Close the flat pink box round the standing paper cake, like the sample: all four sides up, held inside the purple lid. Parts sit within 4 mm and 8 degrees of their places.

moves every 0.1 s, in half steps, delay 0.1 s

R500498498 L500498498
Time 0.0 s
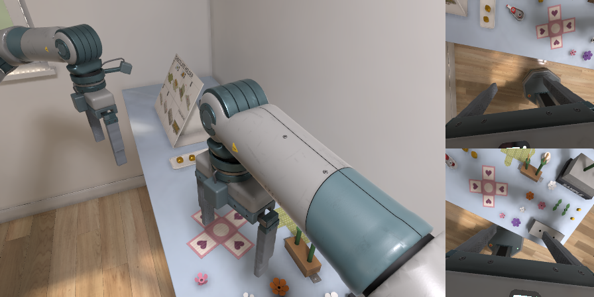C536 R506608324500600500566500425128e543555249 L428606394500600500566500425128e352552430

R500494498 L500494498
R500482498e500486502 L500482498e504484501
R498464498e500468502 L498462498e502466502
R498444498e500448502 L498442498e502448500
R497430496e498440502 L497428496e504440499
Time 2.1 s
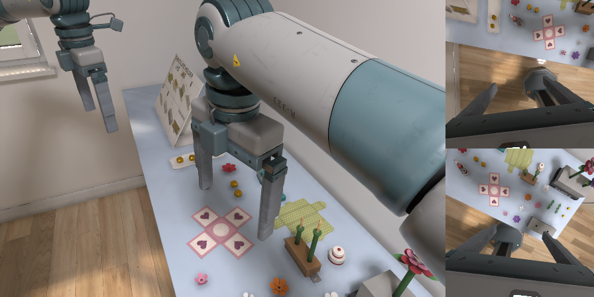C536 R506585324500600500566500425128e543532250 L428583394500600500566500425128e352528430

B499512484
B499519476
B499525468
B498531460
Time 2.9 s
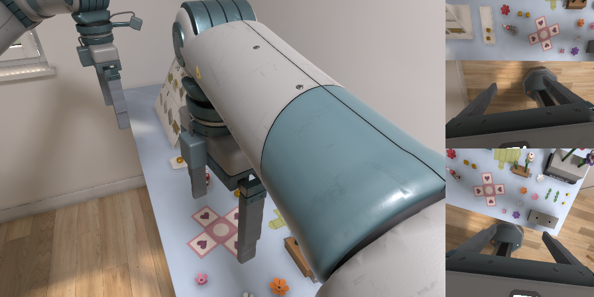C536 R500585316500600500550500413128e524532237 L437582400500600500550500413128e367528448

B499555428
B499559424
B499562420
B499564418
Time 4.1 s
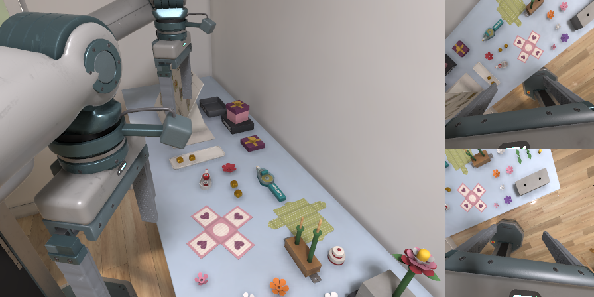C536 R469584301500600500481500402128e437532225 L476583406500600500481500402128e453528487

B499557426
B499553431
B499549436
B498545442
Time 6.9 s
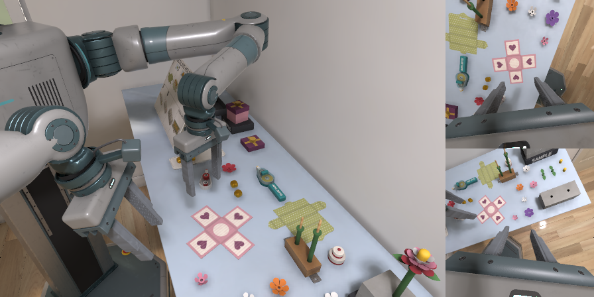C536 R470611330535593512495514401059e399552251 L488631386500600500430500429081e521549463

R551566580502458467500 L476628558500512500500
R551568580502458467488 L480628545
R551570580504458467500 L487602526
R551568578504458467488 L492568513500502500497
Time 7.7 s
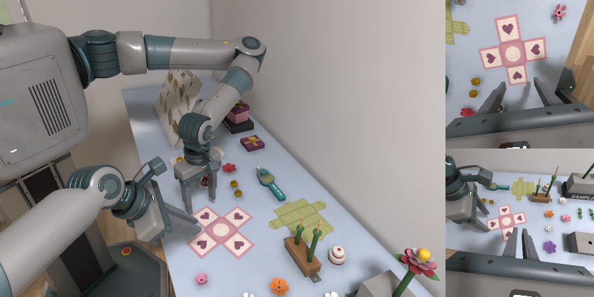C536 R487634356554576536545509411013e407581259 L484658396500600500425500433078e519568469

R547570578504460467500
R544574573504462469500
R534592554503470475500
R521604535502480484500
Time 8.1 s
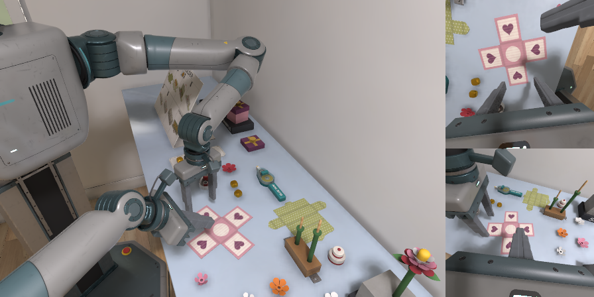C536 R494643367557567547562503421000e409590263 L484658396500600500425500433078e519568469

R508592517
R501564506
hold
hold
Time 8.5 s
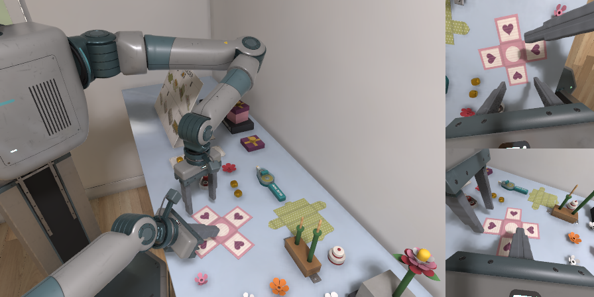C536 R496657370557564551567500426000e409600267 L484658396500600500425500433078e519568469

R498502500
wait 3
L496498499
R496496499 L494496499
hold
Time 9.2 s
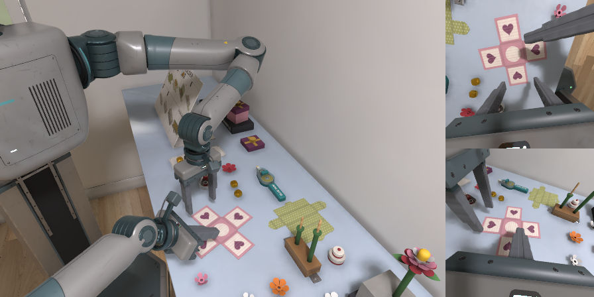C536 R496658370557564551567500425000e408601268 L484658396500600500425500433078e519568469

hold
hold
hold
R504530528500496500500 L490510517500496498500
R509560553500494500500 L484526532498494498500e491514525
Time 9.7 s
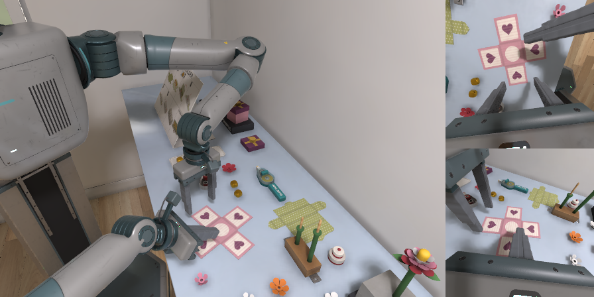C536 R496658370557564551567500425000e408601267 L483658396500600500425500433078e519568469

R508572555 L484554532
R505558538 L489574522
R500534516498498498500 L493570511500498500500
L496552503
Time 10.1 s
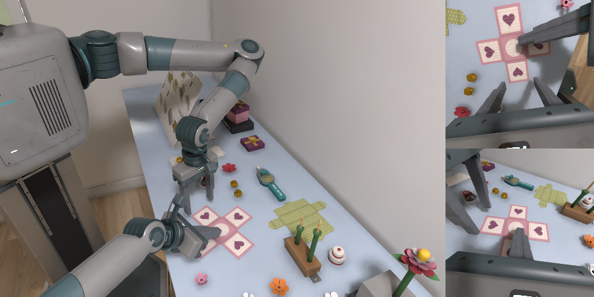C536 R497667377556564553569500427000e411607274 L482664400500600499427500431078e518571472

L496528499
hold
L498504500
hold
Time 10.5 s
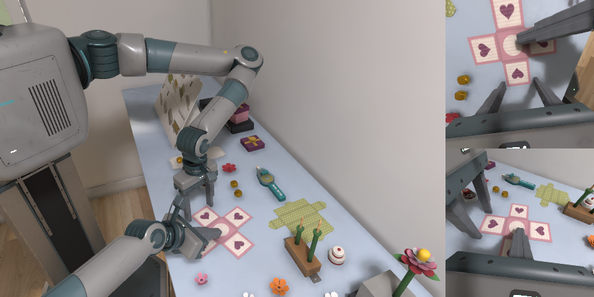C536 R497668377556564553569499428000e411608274 L482671400500600500428500431077e518575471

R498506498
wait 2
L500502500
L500500500500500500488
hold
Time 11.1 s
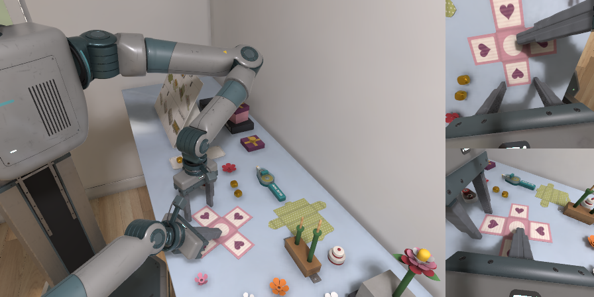C536 R497668378556564553569499428000e411608274 L482671400500600500427500431067e518575472

hold
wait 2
L500494500
L500486500
L502474498
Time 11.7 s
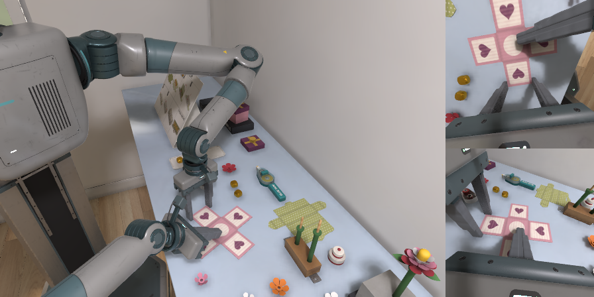C536 R497668378556564553569499428000e411608274 L482671400500600500427500431067e518575472

L503460495
L509450489
L514446484
L521444475
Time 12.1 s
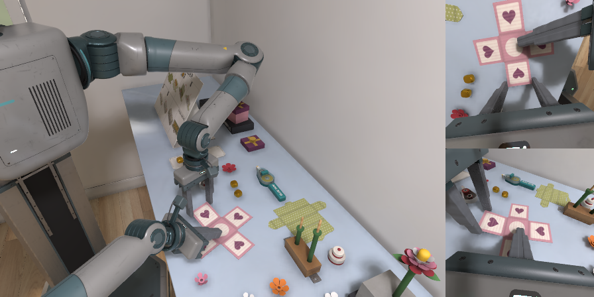C536 R497668378556564553569499428000e411608274 L483665399500600500427500431067e518573472

L526446470e508462483
L533452463e509464477
L537460459e508470471
L542470452e510474468
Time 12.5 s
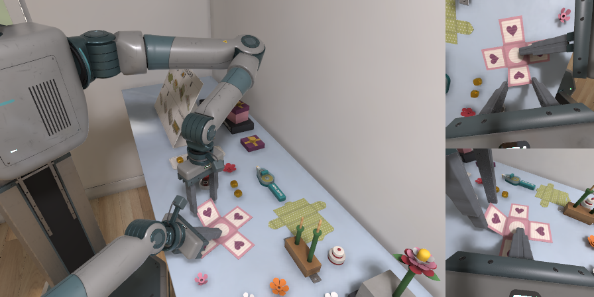C536 R497668378556564553569499428000e411608274 L487656394500600500428500431067e519566469

L544480450
L546492449
L544502450
L542510452
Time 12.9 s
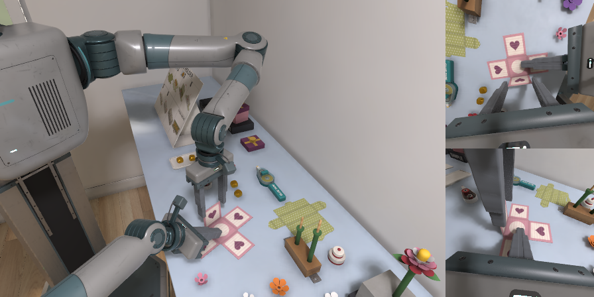C536 R497668378556564553569499428000e411608274 L495654387500600500428500431067e521564464

L537514459
L524512470
L510506486
L491496505
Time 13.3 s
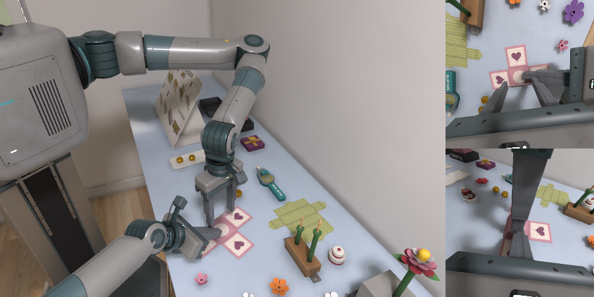C536 R497668378556564553569499428000e411608274 L499656382500600500428500431067e521565460

L475486524
L461484538
L454488545
L454496547
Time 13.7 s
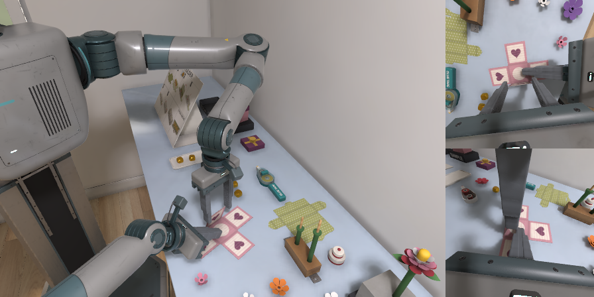C536 R497668378556564553569499428000e411608274 L496654385500600500428500431067e521564462

L456504544
L463510537
L470512528500500500511e496508517
Le499500508
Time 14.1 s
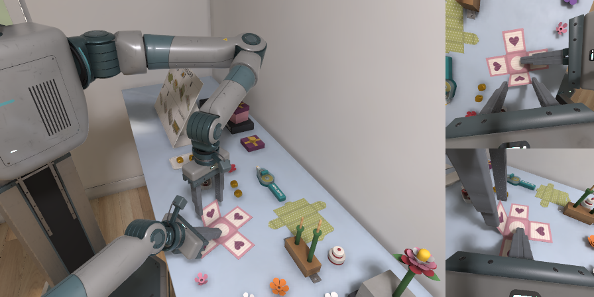C536 R497668378556564553569499428000e411608274 L490655392501600499428500431067e520565468

L489504508
hold
L501498496
R496502499 L528494468
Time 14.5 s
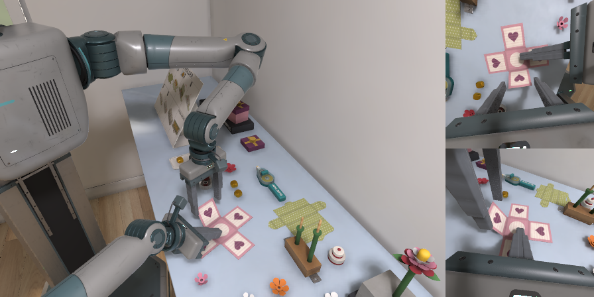C536 R497668378556564553569499428000e411608274 L488656393501600499428500431078e520565469

R492498503 L558490438
R487498508 L583486410
R482498515 L595488396
R482502515 L599494394
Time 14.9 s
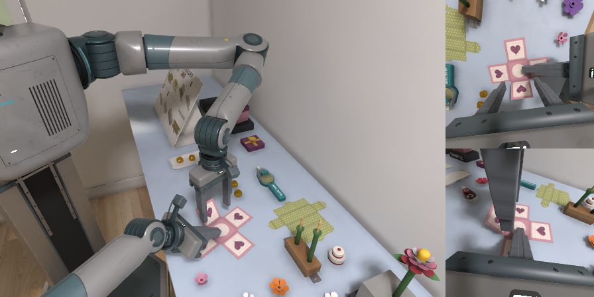C536 R496668378556564553569499428000e411609275 L499655382500600500428500431078e521564461

R486506512 L597504394e510498408
R491506507e501504504 L586526405
L572544420
R496506501500500502500 L549546447
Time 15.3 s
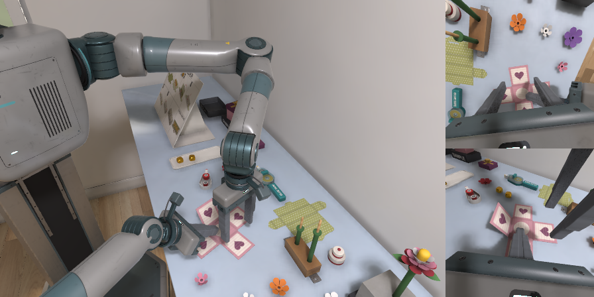C536 R495668380556564553569499428000e411611275 L512656369500600500428500431078e522564451

L526540472
hold
hold
L498502500
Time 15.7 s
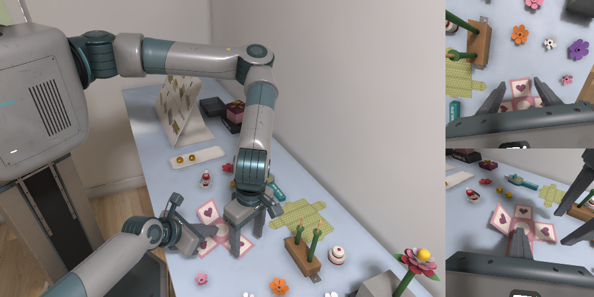C536 R495668380556564553569500428000e411610275 L517662364500600500428500431078e522567444

hold
hold
L498524500
L498546500502500502500
L498554500
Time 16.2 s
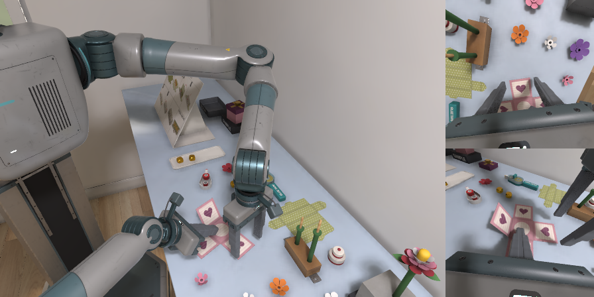C536 R495668380556564553569500428000e411610275 L517663364501600499428500431078e522567444

L500544500
L500526500
hold
L498504500
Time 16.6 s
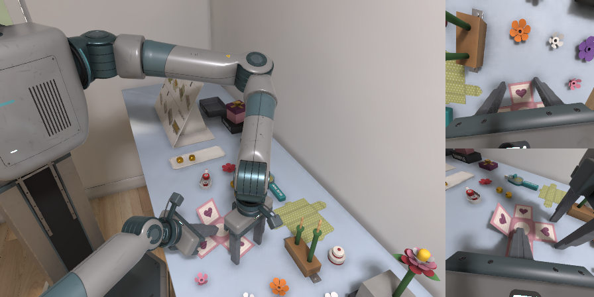C536 R495668380556564553569500428000e411610275 L517671364499600501428500431078e522572442

L498502500500498498487
hold
hold
L498502500500500500500
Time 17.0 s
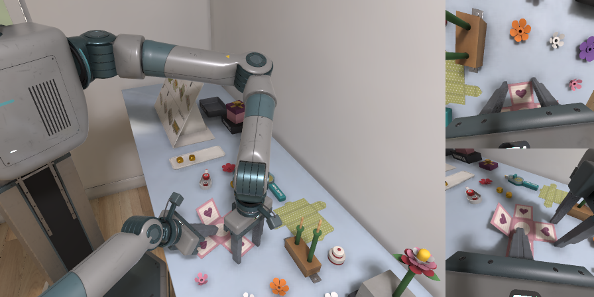C536 R495668380556564553569500428000e411610275 L517671364500600500428500431067e522572442

hold
L498496500
L496490501
L496476503
L493462505
L487450510
L482444517
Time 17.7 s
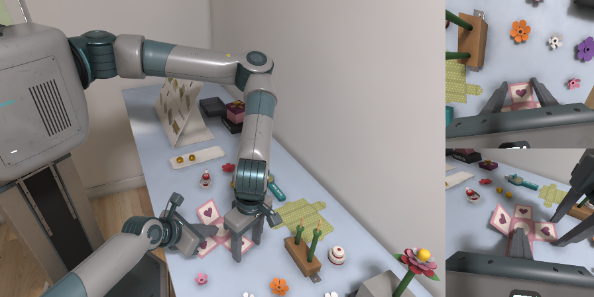C536 R495668380556564553569500428000e411610275 L517668364500600500428500431067e522570444

L475444524
L470446530
L463454537
L457462542
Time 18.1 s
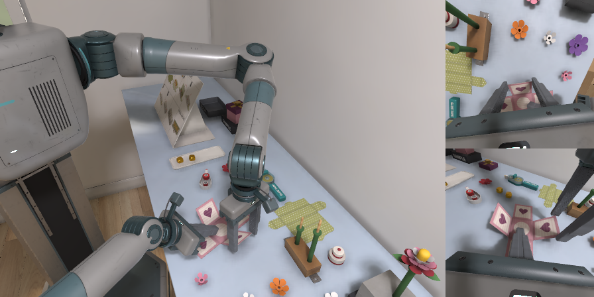C536 R495668380556564553569500428000e411610275 L513659367500600500428500431067e522565449

L454472547
L450482549
L450492549
L450502549
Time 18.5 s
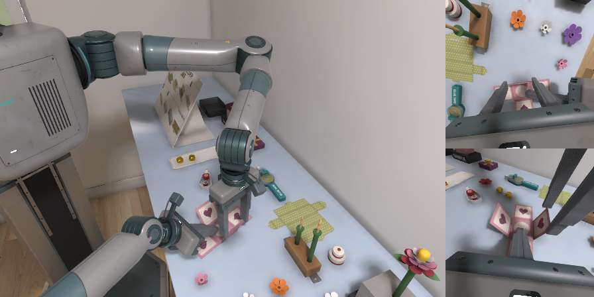C536 R495668380556564553569500428000e411610275 L508655373501600499428500431067e522563454

L454510545
L459516540
L472514528
L484508514
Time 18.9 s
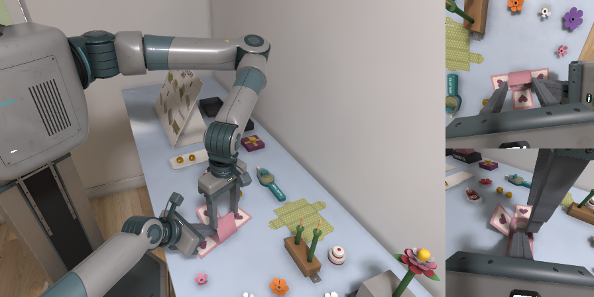C536 R495668380556564553569500428000e411610275 L501655380500600500428500431067e521564459

L503496494
L521486475
L535484461e506484467
L542488454
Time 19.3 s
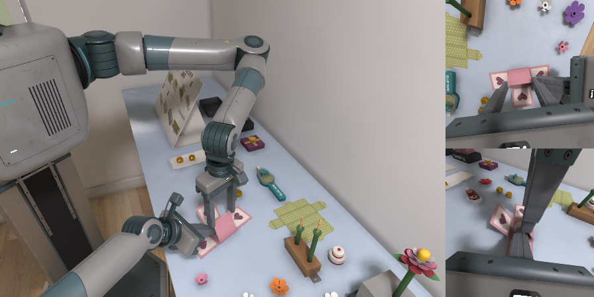C536 R495668380556564553569500428000e411610275 L500656381500600500428500431067e521565460

L542498452
L540504454
L535510461
L526512470500500500511
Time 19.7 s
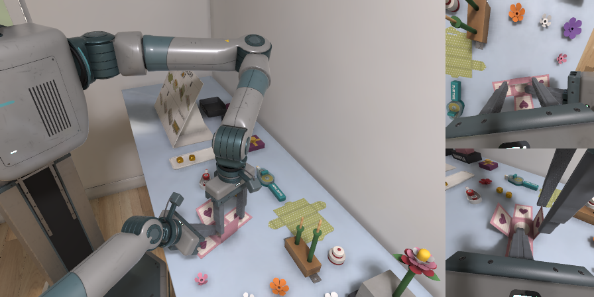C536 R495668380556564553569500428000e411610275 L507655373500600500428500431067e522563453

L516508482
hold
hold
L500496500500498498500
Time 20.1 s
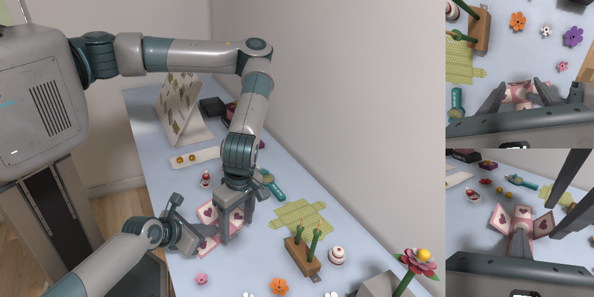C536 R495668380556564553569500428000e411610275 L510656370499600500428500431078e522564451

L501484506500488498500
L500472512500476498500
L501472520500464500500
L502482526500456500500
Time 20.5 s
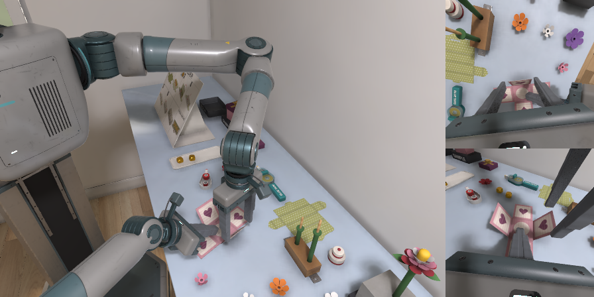C536 R495668380556564553569500428000e411610275 L511655371500600500431500428078e522563451

L502492528500450500500
L502498530500448500500
L502500530500446500500
L502500530500446500500
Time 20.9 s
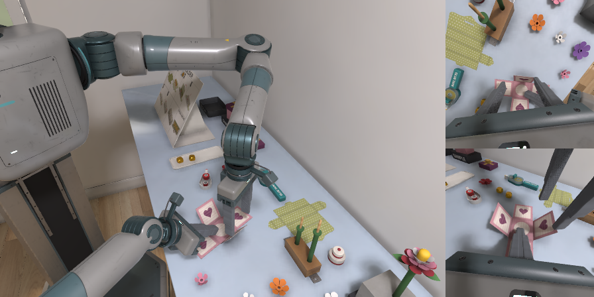C536 R495668380556564553569500428000e411610275 L511653375500600500451500413078e522563456

L502500530500446500500e496502529
L502500530500448500500e496498527
L502500530500448500500
L502500530500448500500
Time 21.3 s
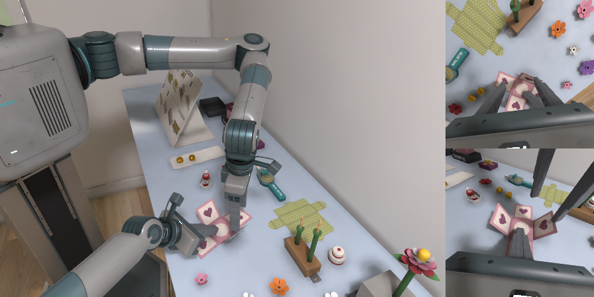C536 R495668380556564553569500428000e411610275 L512653380500600500481500402078e521563462

L502500530500446500500
L502500530500446500500
L502500530500446500500
L502500528500446500500
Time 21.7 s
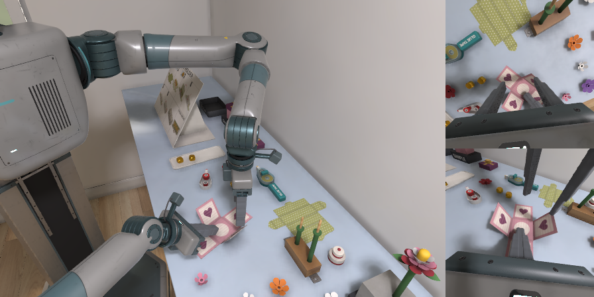C536 R495668380556564553569500428000e411610275 L512653385500600500510500400078e520564468

L502500530500448500500
L502500530500448500500
L502500530500448500500
L502500530500446500500e493496523
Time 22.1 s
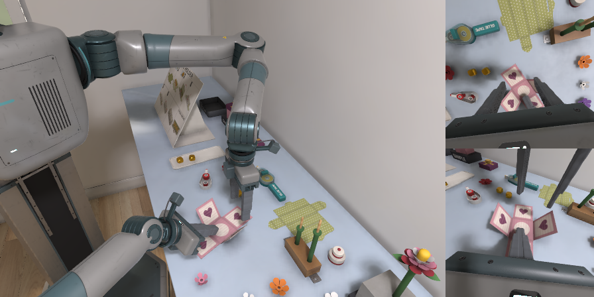C536 R495668380556564553569500428000e410610275 L513654390500600500537500407078e519565473

L502500530502446500500e493500525
L504504530502448500500e493500525
L515528536500460500500
L525552539500472500500
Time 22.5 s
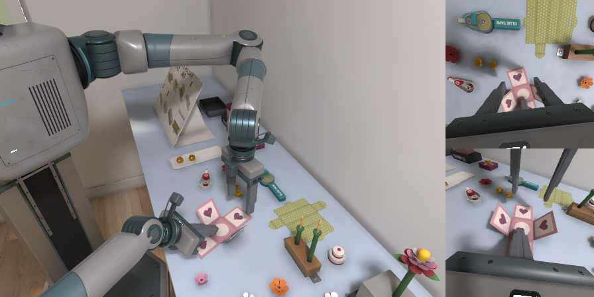C536 R495668380556564553569500428000e411610275 L514654394500600500560500420078e518565476

L525558533500484500500
L515546522
L505526507
hold
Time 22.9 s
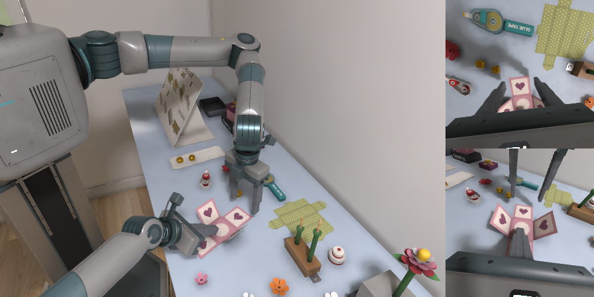C536 R495668380556564553569500428000e411610275 L517662399499600500569500428078e516569480

hold
hold
hold
L498520502500500498500
L496540503
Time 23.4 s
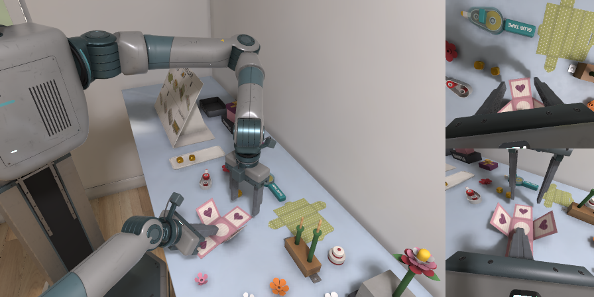C536 R495668380556564553569500428000e411610275 L517663399500600500569500428078e516569480

L496548503
L496540503
L498524500
hold
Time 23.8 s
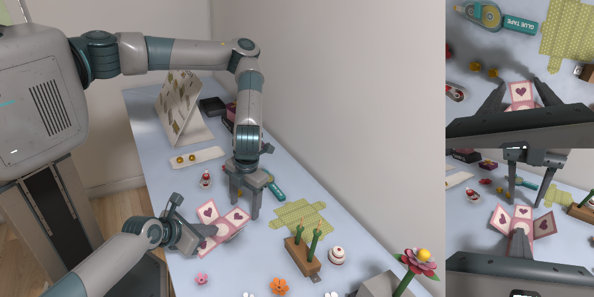C536 R495668380556564553569500428000e411610275 L517669400500600500569500428078e516572479

hold
L498500500500500500487
hold
hold
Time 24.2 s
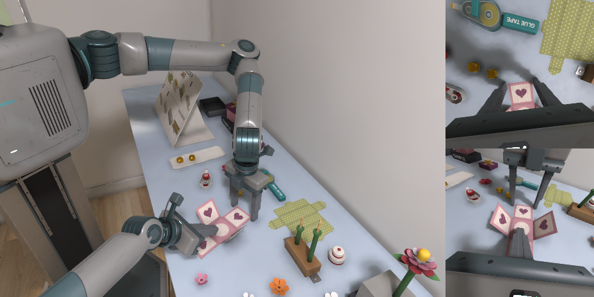C536 R495668380556564553569500428000e411610275 L517671400500600500569500428067e516573479

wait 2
L500494500
L498488498
L497474496
L493460495
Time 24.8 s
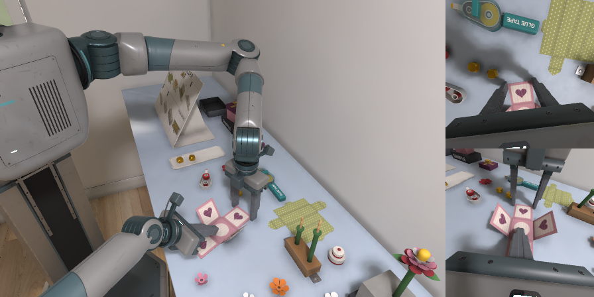C536 R495668380556564553569500428000e411610275 L517670400500600500569500428067e516572479

L488450489e504476497
L482444484e505476493
L475444477e508474485
L468448470
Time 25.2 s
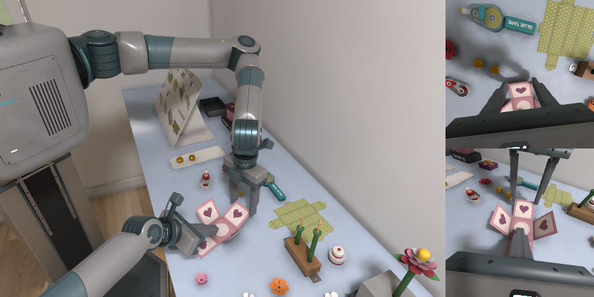C536 R495668380556564553569500428000e410610275 L516663398500600500569500428067e516569479

L461452465
L456462460
L452470456
L449480452
